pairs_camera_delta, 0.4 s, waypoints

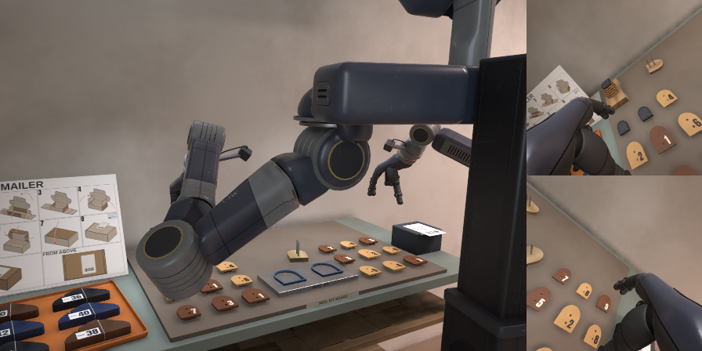R 369 62 1283, -2 98 20, -47 -18 86, 96, tips 15 -12 123, 23 106 124, 6 106 125, -10 40 66, -21 39 60. L -160 106 1004, -3 98 20, 47 19 -87, 96, tips 15 12 123, 23 -106 124, 6 -106 125, -10 -40 67, -21 -39 60. Base. Camera 497, 1 -98 -18

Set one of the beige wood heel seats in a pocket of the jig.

R: position x=-4 y=+2 z=-1 rotation rx=+0.0 ry=+0.5 rz=+0.1 grip=-1 thumb thumb_x=+0 thumb_y=+5 thumb_z=+1 index index_x=+0 index_y=-8 index_z=+1 middle middle_x=+0 middle_y=-5 middle_z=+0 ring ring_x=+0 ring_y=+0 ring_z=+0 little little_x=+1 little_y=-1 little_z=+0 | L: position x=+1 y=+4 z=+2 grip=-4 thumb thumb_x=+0 thumb_y=-8 thumb_z=+1 index index_x=+0 index_y=+8 index_z=+1 middle middle_x=+0 middle_y=+8 middle_z=+0 ring ring_x=+0 ring_y=+0 ring_z=+0 little little_x=+1 little_y=+0 little_z=+0 | base forward=+0 left=+0 turn_left=+0.0
